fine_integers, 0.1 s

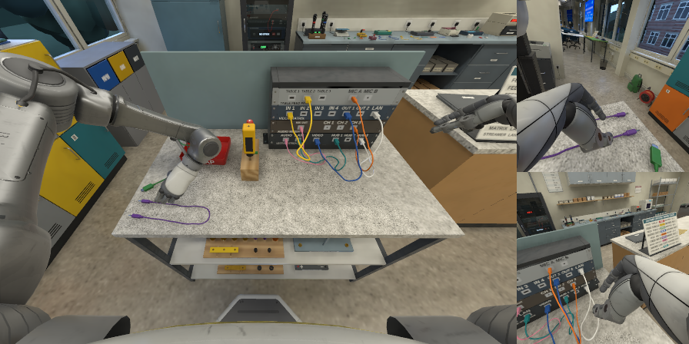R 520 -468 1161, 45 46 -77, 71 -71 0, 14, tips 15 29 134, 16 72 136, 7 47 80, -11 43 71. L 468 323 932, 9 67 -74, 99 -13 1, 15, tips 15 -29 134, 17 -73 135, 7 -47 80, -11 -43 71. Base. Head 0 48. Camera 134 -2 1411, 67 0 -74, 0 -100 0
51975,-46834,116146,-25185,-10477,-9184,1436,1502,2911,13423,1634,7223,13561,710,4709,7990,-1083,4329,7116,46754,32309,93156,-19142,-16897,-7563,1507,1500,-2877,13389,1671,-7278,13523,689,-4729,8043,-1079,-4324,7101,0,0,0,11,8361

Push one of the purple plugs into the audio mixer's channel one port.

51963,-46780,116185,-25186,-10491,-9181,1444,1486,2911,13423,1631,7160,13528,701,4731,7923,-1083,4345,7093,46625,32906,91799,-19068,-17046,-7299,1543,1462,-2843,13389,1657,-7247,13517,684,-4740,8059,-1080,-4317,7039,4,8,0,14,8333
